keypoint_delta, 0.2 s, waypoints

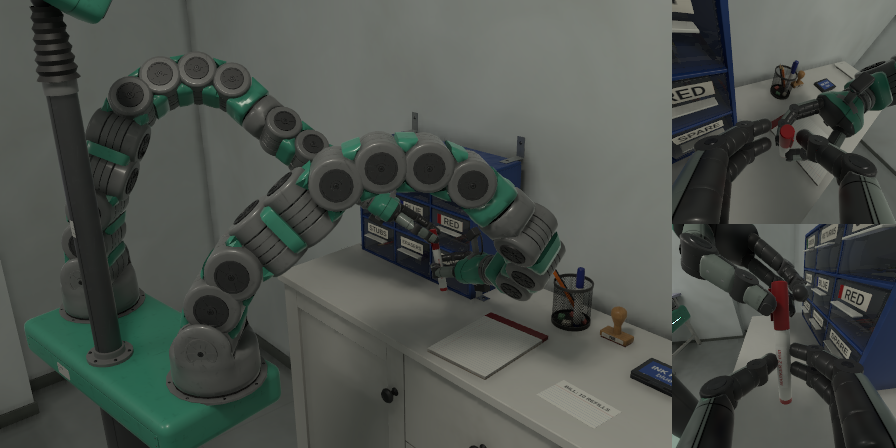R 193 681 1434, -52 29 80, 84 0 54, 10, tips 0 -14 145, 12 13 146, -12 13 146. L 174 622 1460, 82 55 -18, -6 -23 -97, 26, tips 0 22 146, 12 -21 147, -12 -21 147. Camera 820, -2 37 93, 100 5 0

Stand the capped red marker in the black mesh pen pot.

R500509501506486509488486498t500516493i500487494m500487495 L491517494519472510519468511t500500500m500500500
